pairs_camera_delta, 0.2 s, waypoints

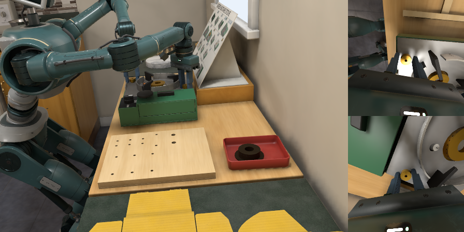R 47 -115 1272, 8 91 41, -67 -26 70, 29. L -175 -153 1399, 7 91 42, 99 -2 -14, 35. Base. Camera 506, -8 -91 -41

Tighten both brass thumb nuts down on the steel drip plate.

R: position x=-1 y=+1 z=-1 rotation rx=+0.0 ry=+0.3 rz=+0.1 grip=-29 | L: position x=-1 y=+0 z=+1 rotation rx=+0.1 ry=+0.2 rz=+0.2 grip=-35 | base forward=+0 left=+0 turn_left=+0.0
